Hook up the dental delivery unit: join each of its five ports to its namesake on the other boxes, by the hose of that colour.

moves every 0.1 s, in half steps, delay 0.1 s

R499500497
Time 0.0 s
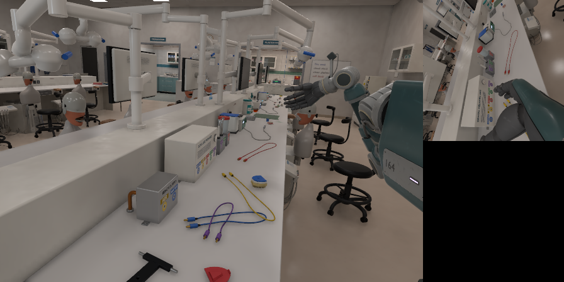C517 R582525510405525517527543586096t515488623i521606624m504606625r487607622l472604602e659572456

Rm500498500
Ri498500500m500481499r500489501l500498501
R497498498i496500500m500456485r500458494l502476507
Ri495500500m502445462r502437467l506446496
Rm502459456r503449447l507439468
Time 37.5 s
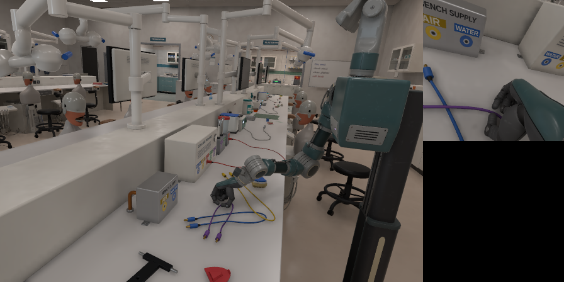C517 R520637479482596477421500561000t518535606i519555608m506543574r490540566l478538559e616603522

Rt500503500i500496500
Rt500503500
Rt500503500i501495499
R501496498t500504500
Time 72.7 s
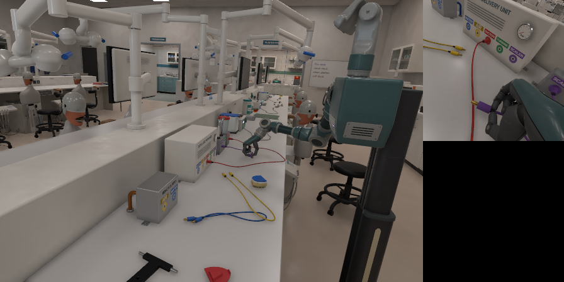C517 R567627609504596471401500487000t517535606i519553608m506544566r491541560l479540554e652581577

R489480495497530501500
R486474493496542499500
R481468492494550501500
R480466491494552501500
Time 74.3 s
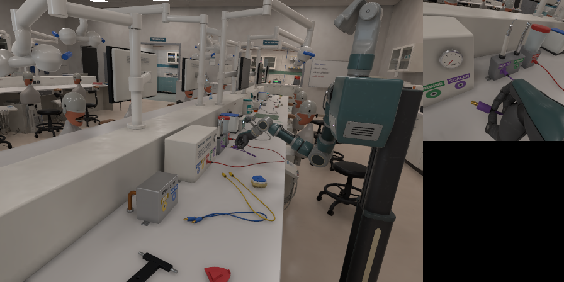C517 R545614602457589486469500595000t518536606i519553608m506545563r490543556l478541551e640602546

R471526485498554506500t501505498i501495497e450516449
R472528484501554506500t501506498r500500499e462506474
R472530488501550506500t501505498m500501499l500500499e467500495
R470530491501546506500t500503499i500497498m500501500r499500500e463494504
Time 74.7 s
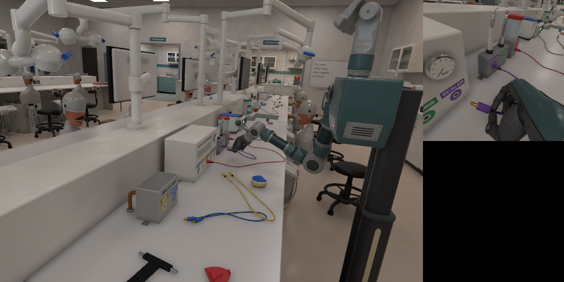C517 R538620600451587503506500600000t518536606i519553608m506544564r490543557l479541552e632604538

R466534496502534504500m500500501r500500501l500500501e465490515
R466534501503520502500m500499502r500499502e470488523
R472530505502508501500i501496498m500499502l501499502e476492517
R482520505e482494509
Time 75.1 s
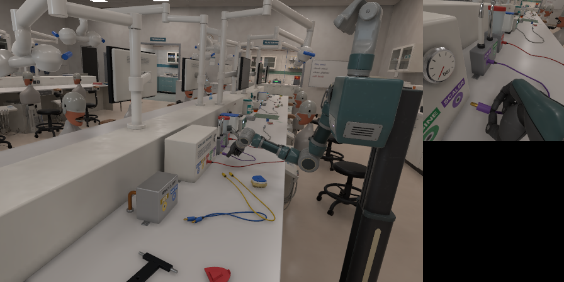C517 R531627601450586514526499596000t517536607i519554608m506544565r490542558l478541553e626602541

R493510500e489498505
R498502496500500500500
hold
hold
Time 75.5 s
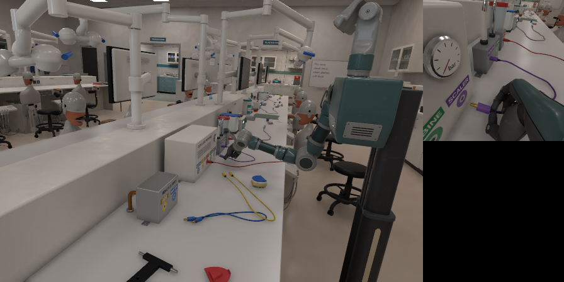C517 R529629601450586514527500596000t517536607i519553609m506544566r490541559l479540553e624602541

R492496504
R483496510
R478496511
R481498506
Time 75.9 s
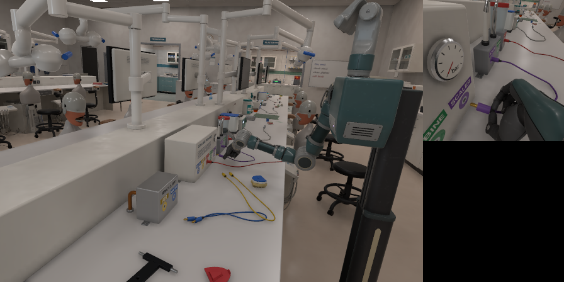C517 R527629603450586514527500596000t517536607i519553609m506544566r490541559l479540553e621601542

R483496503
R488498499
R492494494
R494488491t501504498m500500501
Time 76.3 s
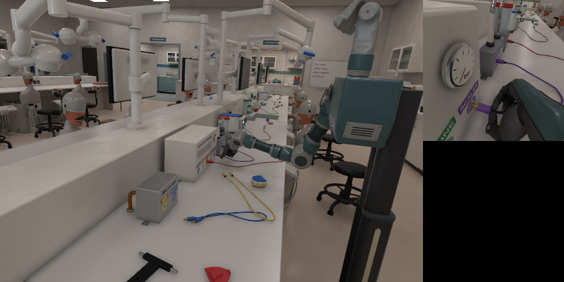C517 R524629604451586514527500596000t517536607i519553609m506544566r490541559l479540553e619600543

R490484490i501495497
R485484490t502505498m500501499r500501499l500501499
R485488490t502506497i501494496m500501498r500501498
R487492494499500502500i501493496m500501497l500501498
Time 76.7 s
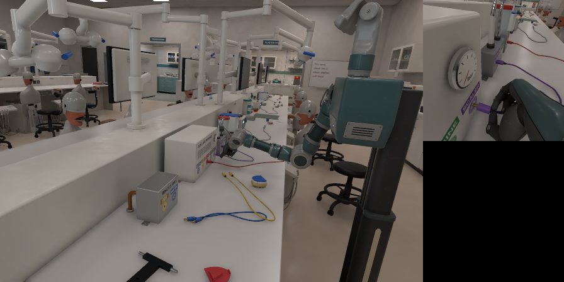C517 R523626603451586514527500596000t517536606i519553608m506544566r490542558l479541553e617600542

R493496495t501507497r500501498
hold
Rm500500499
R488496496
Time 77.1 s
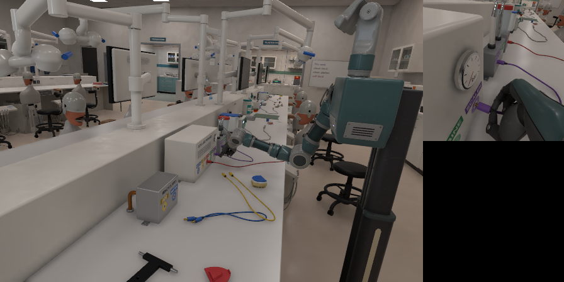C517 R522626602451586514528500596000t517536606i519553608m506545563r490543556l478542551e617600542

R481494499
R472492498
R463492497
R459492496e474486513
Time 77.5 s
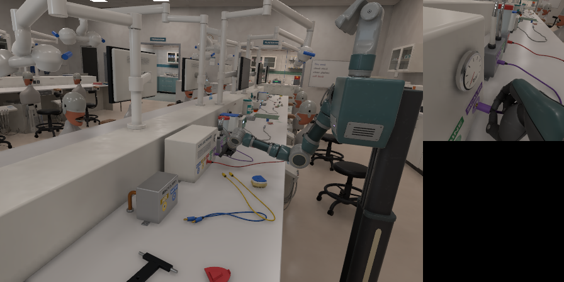C517 R522626602451586514528501596000t517537606i519554608m506545563r490543556l478542551e615599542

R459490496e479484520
R465492495e484488516
R466494496
R465496498
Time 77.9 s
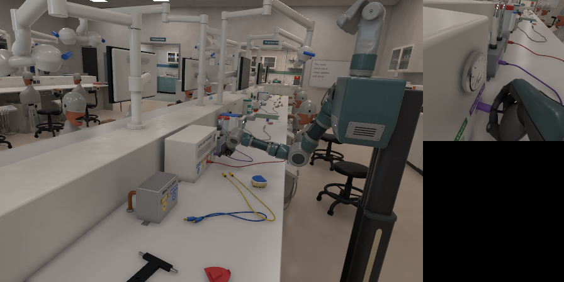C517 R521626603451586514529500596000t517538605i519555607m506545563r490543556l478542551e614598544

R470496498
R481496499
R493494500
R502494501
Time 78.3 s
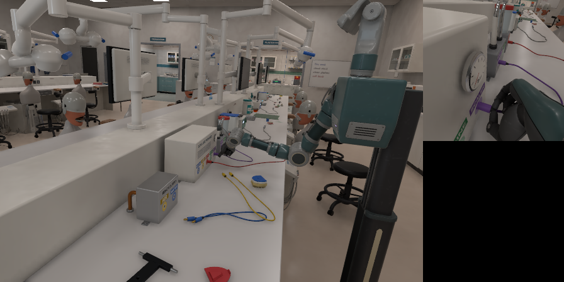C517 R521626603451586514528500596000t517538605i519555607m506545563r490543556l478542551e615598544

R504494501
R504496498
hold
hold
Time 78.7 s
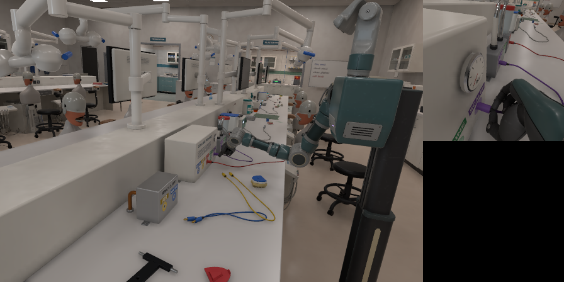C517 R521626603450586513527501596000t517537606i519554608m506545563r490543556l478542551e617599545

hold
R502496497t501502498i501497498m500499502r500499502l500500501
R505498496t500495501i499506499m500499506r500496504l501498503
R511496495t500491500i498512499m500497509r500498508l501498507
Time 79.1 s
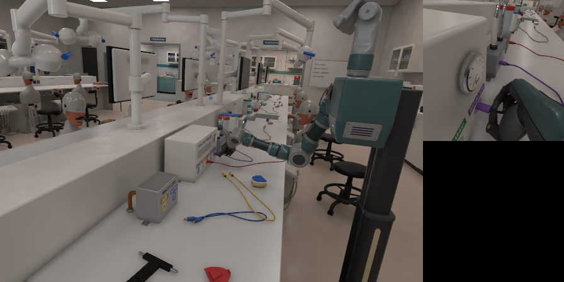C517 R521626603450586513527501596000t517536606i519554608m506544564r490542557l478541552e617599545

R513488495t500490501i498513500m500499508r500499507
R515478493t500493500i499508500m500500503
R516464484500496500500t500498500m500501503r500500502l500500502
R516456470501490498500
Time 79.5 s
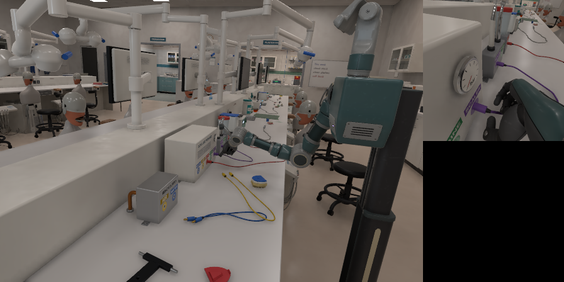C517 R524623602450586514527500596013t517527607i517567607m506543572r490540565l479539558e619600544

R513456446501480498500r500500501
R507464422501472498500e531508497
R504474403498464499500e535508495
R500480393499460497500e533508494
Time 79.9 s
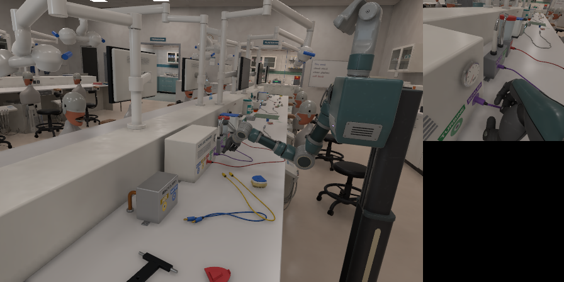C517 R526615590450586507512500599013t517527607i517567607m506543574r490540566l479539559e626601543

R498486390499460497500e530508492
R498492390501460498500
R500494391499458497500
R500494391499458497500
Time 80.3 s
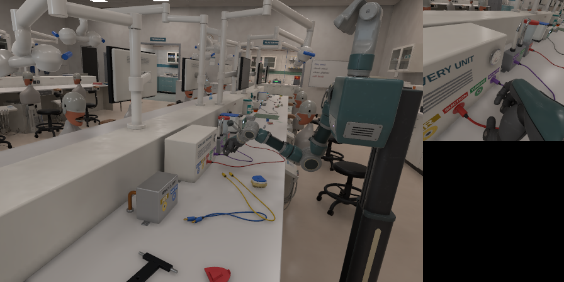C517 R525613567451587493484499599013t517527607i517567607m506543574r490540566l479539559e631603541

R500494391499458497500e516502499
R497492391500460500500e510502500
R498490397500462500500e504500501
R498490404501464498500
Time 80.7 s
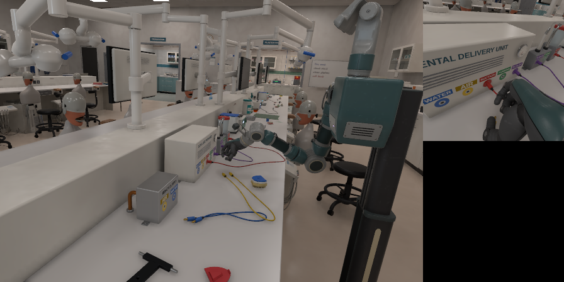C517 R525611545457588479457500590013t517527607i517567607m506543574r490540566l479539559e633603540

R499492427501472498500
R500496451500482500500
R501496474498490499500
R502498489
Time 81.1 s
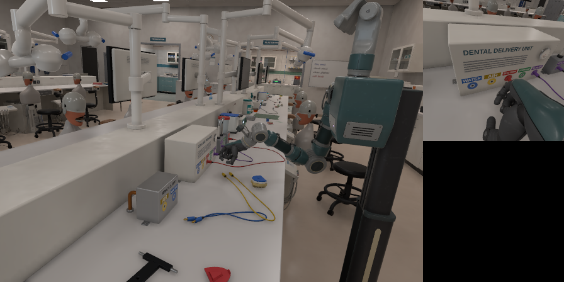C517 R525610532462588473442500581013t517527607i517567607m506543574r490540566l479539559e632603539

hold
hold
hold
hold
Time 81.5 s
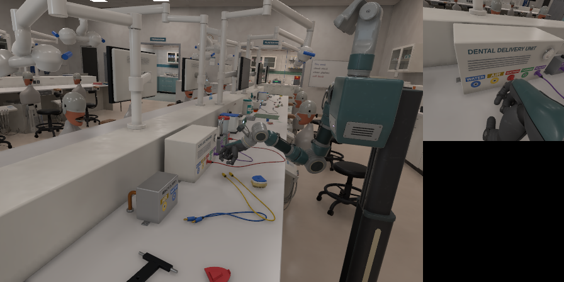C517 R525610531463588472441500581013t517527607i517567607m506543574r490540566l479539559e632603539

B500502504
B498506515
B497512532
B495518550
B493523563
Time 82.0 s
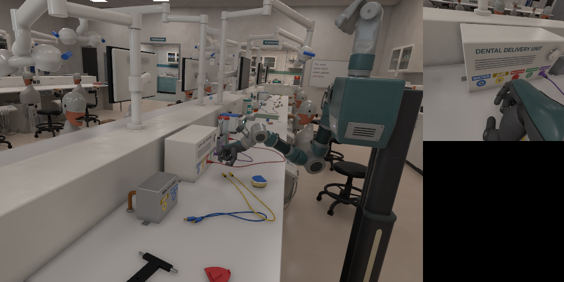C517 R521610518465588469435501576013t517527607i517567607m506543574r490540566l479539559e627603534

B492526571
B492527573
B492526571
B492523564
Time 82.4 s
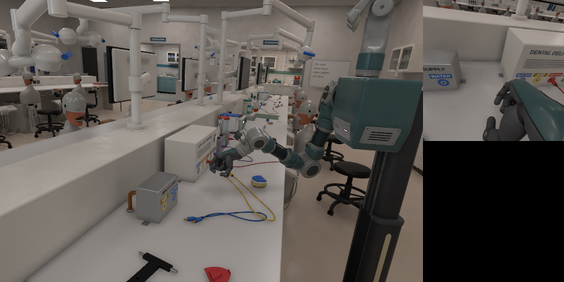C517 R515610485471588463422500563013t517527607i517567607m506543574r490540566l479539559e616603518

B494519553
B496513537
B498507520
B500503510
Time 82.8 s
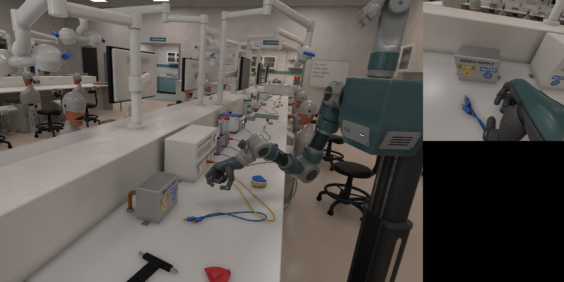C517 R515610460476588460414500552013t517527607i517567607m506543574r490540566l479539559e611603509

B503505516
B506510533
B507516552
B509521565
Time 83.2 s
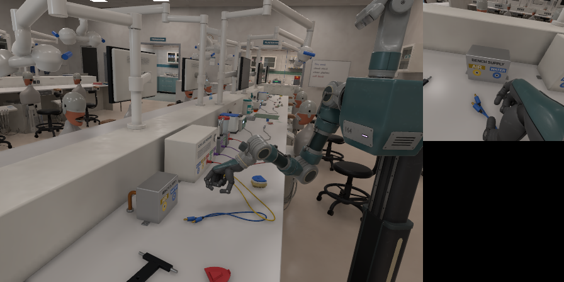C517 R514610450479588458411501546013t517527607i517567607m506543574r490540566l479539559e605603502

B509524571
B510524572
B509523569
B508520562
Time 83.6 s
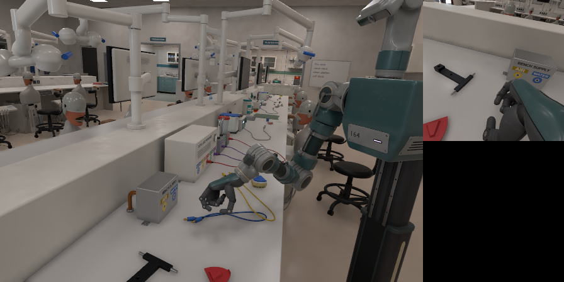C517 R514610412488588455404500528013t517527607i517567607m506543574r490540566l479539559e593603482

B506515549
B504510533
B502504515
hold
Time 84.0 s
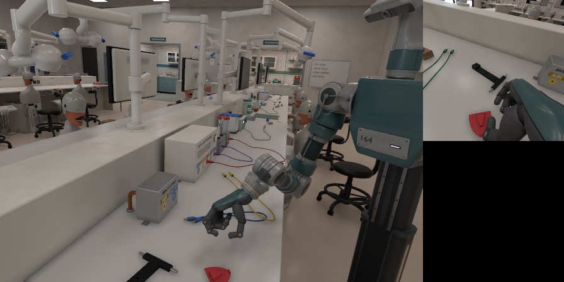C517 R519610390493588454401500515013t517527607i517567607m506543574r490540566l479539559e589603472

hold
hold
hold
hold
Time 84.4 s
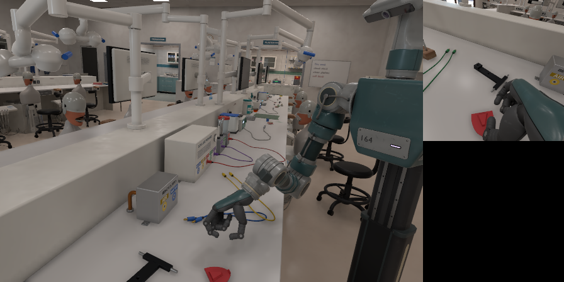C517 R519610391493588454401500515013t517527607i517567607m506543574r490540566l479539559e589603472

hold
hold
hold
R502500487500494500500
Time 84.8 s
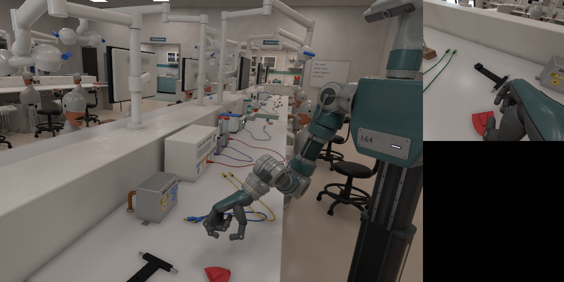C517 R519610390493588454401500515013t517527607i517567607m506543574r490540566l479539559e589603472

R502504470500486500500
R501506442502474501500
R499508420502466501500
R498508404502458501500
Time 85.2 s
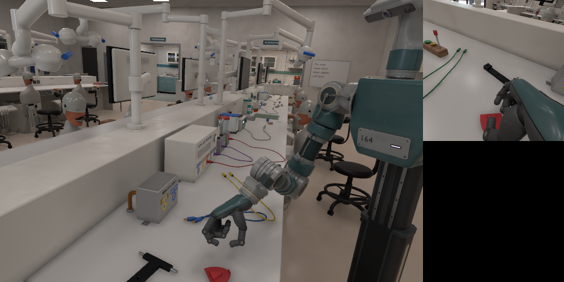C517 R519612380501589454400500499013t517527607i517567607m506543574r490540566l479539559e584602468

R498508397502454501500
R499504395503452502500
R500502393503452502500e422460451
R500510393502452501500e417452455
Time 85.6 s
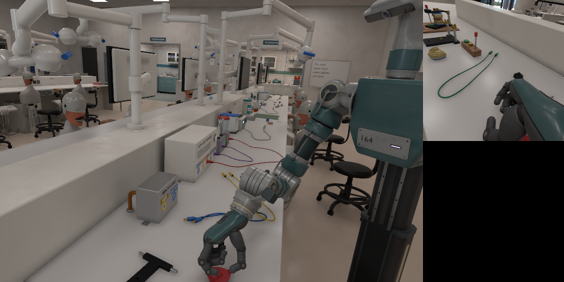C517 R519613359515590459406500467013t517527607i517567607m506543574r490540566l479539559e571597458

R497520398502452501500e418446453
R500526405502454501500e431446448
R498528414501458503500e451450440
R501524435499470502500e474464446
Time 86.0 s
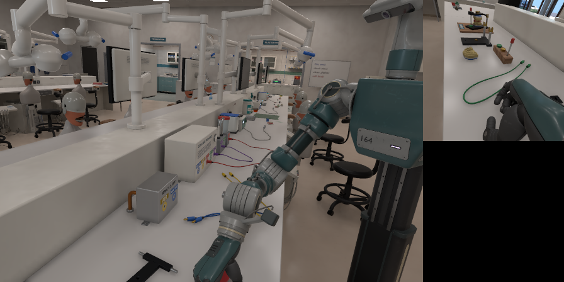C517 R518618339526591467421500439013t517527607i517567607m506543574r490540566l479539559e557586447

R502516458499480502500
R504506481
hold
R503500499500500500500
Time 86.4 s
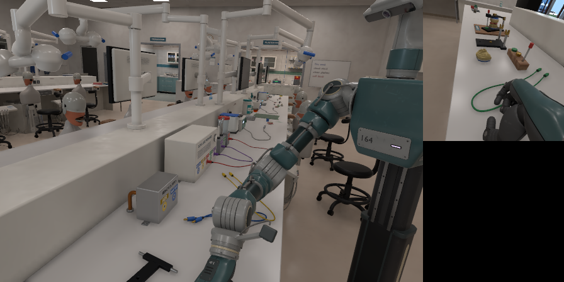C517 R518620334529591469427500432013t517527607i517567607m506543574r490540566l479539559e556583442

hold
hold
R505510489503502502500
R510524478504506505500
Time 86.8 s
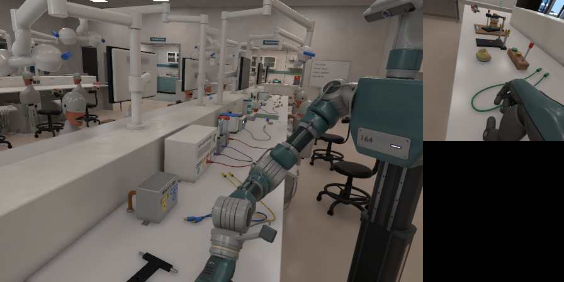C517 R518621334528591469427500432013t517527607i517567607m506543574r490540566l479539559e556583441

R519544462509510508500
R523558455512512511500
R521560459512510511500
R515552471510506510500
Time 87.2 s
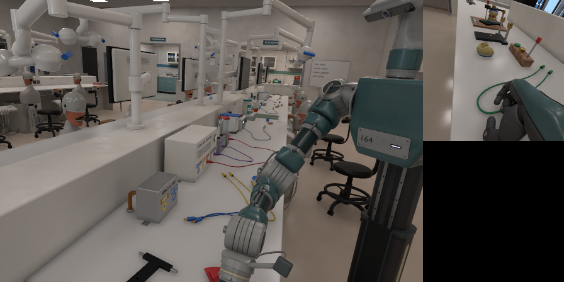C517 R521632326521594474422500437013t517527607i517567607m506543574r490540566l479539559e561584431

R507536486
R503520495502502504500e496492488
R502508501
hold
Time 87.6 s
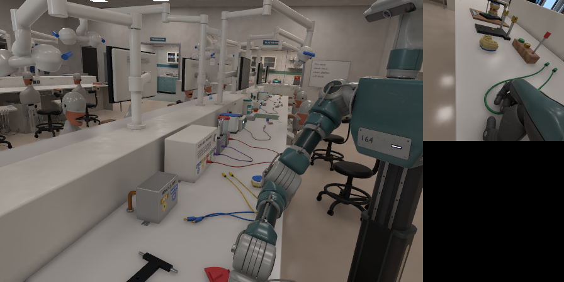C517 R522637324518596477421500438013t518527606i517567607m506543574r490540566l479539559e562583428

hold
R503500499t500502500i500498500
R501498498t500504500i501496500
Ri501496500
R503500499t500503500i501496500
Rt500502500i500496500
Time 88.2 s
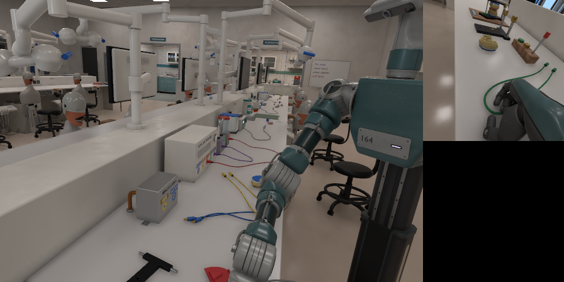C517 R522637324518596477421500438007t518531606i518564607m506543574r490540566l479539559e562582428

Rt500502500i500496500
Rt500502500i500496500
Rt500503500i501496500
Rt500503500i501496500
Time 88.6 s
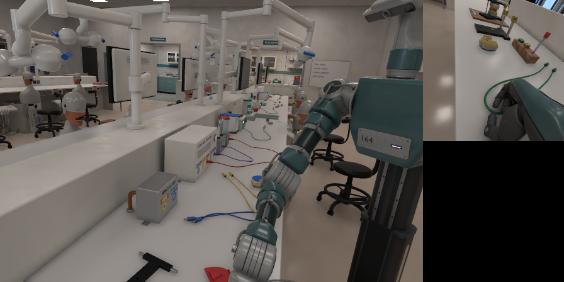C517 R522637324518596477421500438002t518533606i518559608m506543574r490540566l479539559e562583428

Rt500503500i501495500
Rt500503500i500496500
R503498499i500496500
R503494499t500503500i500497500
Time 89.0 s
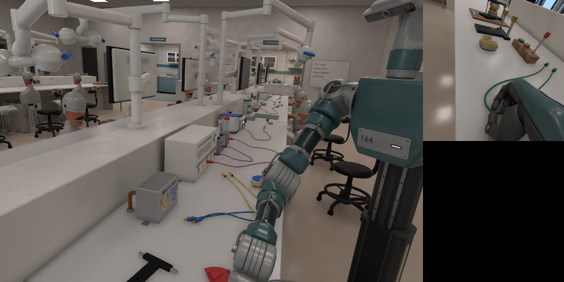C517 R522637324518596477421500438000t518537606i519554608m506543574r490540566l479539559e562583428

R503486499i500496499
R503468499t500504500i501495499
R503450499502498501500t500505500
R503426499508494503500t499501499i500499499
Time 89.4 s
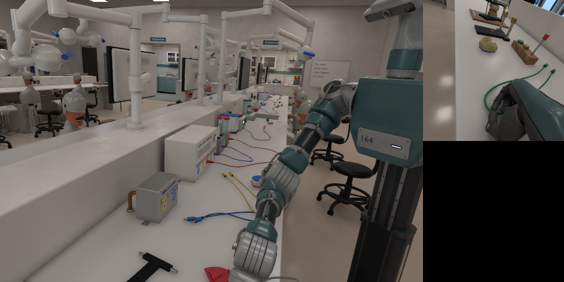C517 R522633323518596477421499438000t518538607i519552609m506543574r490540566l479539559e561582429

R504408498513490506500t500504497i501496497m500500499r500500499
R503392495519486511500t500506496i501493495m500500497r500500497l500500498
R505388496523482516500t500508496i501492495
R506382495525480517500m500500497r500500497l501500497e461434466
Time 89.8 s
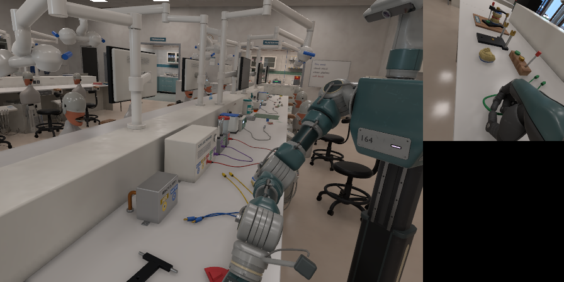C517 R522614324514598488426502433000t518538607i519552609m506543572r490540564l479539558e555575426

R506384495525480517500m500500497r500500497e462426464
R505382496524478519500m500500497r500500497l501501498e456410465
R505384496524478519500m500500497r500500497l500500498e456398469
R504384498522480520500m500500497r500500497l500500498e460390470
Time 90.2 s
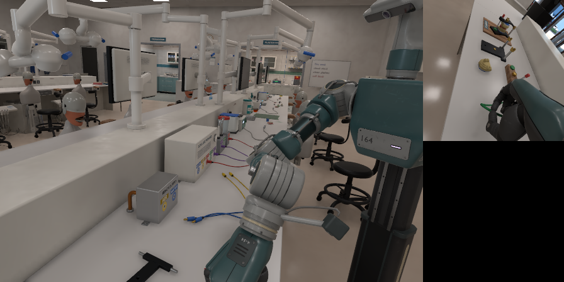C517 R522590323501600505436505423000t518538607i519552609m507543569r490540561l479540555e546557420

R504384498522480520500m500500497l500500498e469386471
R503384499521478519500m500500497r500501497l500501498e476384479
R497386501520478521500m500500497l500501498e481374482
R486388503518480520500m500501498e490380490
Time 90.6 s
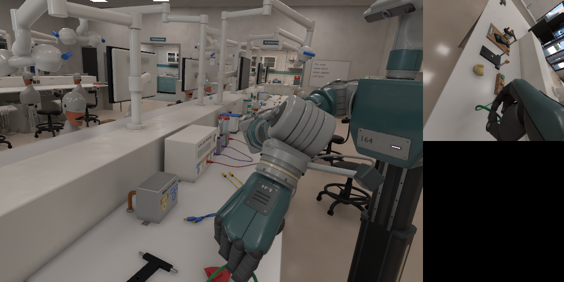C517 R522567323485597519448509415000t518538607i519552609m507543565r491541558l479540553e540534415

R475390507515482520500r499501499l500501499
R472392510514482519500m500501499l500501499
R469394510514482519500r499502499e507394500
R469392510514482519500e513376506
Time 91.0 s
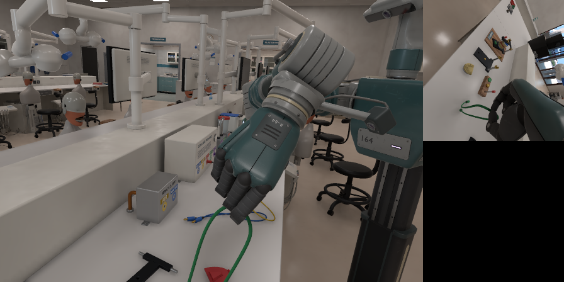C517 R515542325467590528459513410000t518538607i519552609m507545563r490542556l478542551e540514414

R468388512512482521500e520382509
R470396511511482520500e523420501
R472404510511482520500e521444498
R478428507507486515500
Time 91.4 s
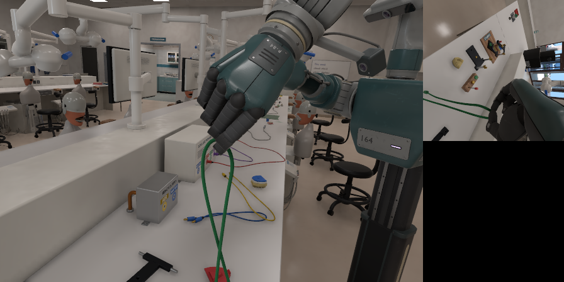C517 R508523327453583530467515407000t518538607i519552609m507545563r490543556l478542551e544495416

R488452504505492511500
R496476502
R502490501501498503500
hold
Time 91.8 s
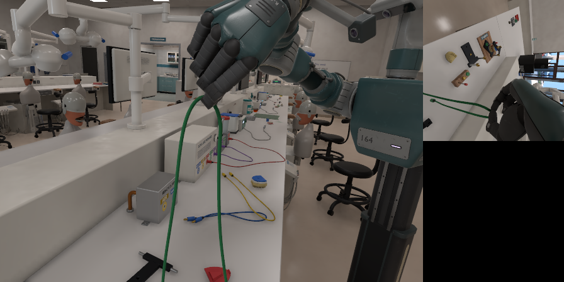C517 R505514328446579530471516406000t518538607i519552609m507545563r490543556l478542551e545492416

hold
hold
hold
hold
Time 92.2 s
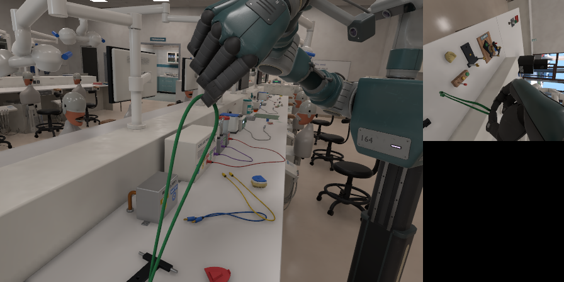C517 R505514328446579529472516405000t518538607i519552609m507545563r490543556l478542551e545492416

R503502502
hold
hold
R504498501
